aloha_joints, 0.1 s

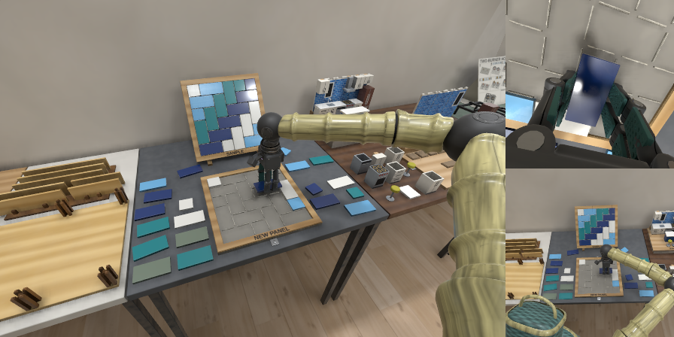R joints 100 47 74 105 -86 -80 -39, 736 -204 53, 0 0 -100, 99 11 0, 47. Torso joints 623. Base. Camera 134 -18 623, 76 -16 -63, -21 -98 0
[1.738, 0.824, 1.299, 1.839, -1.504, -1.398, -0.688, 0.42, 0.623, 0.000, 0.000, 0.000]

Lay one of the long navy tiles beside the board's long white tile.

[1.738, 0.813, 1.294, 1.843, -1.505, -1.392, -0.673, 0.34, 0.623, 0.000, 0.000, 0.000]
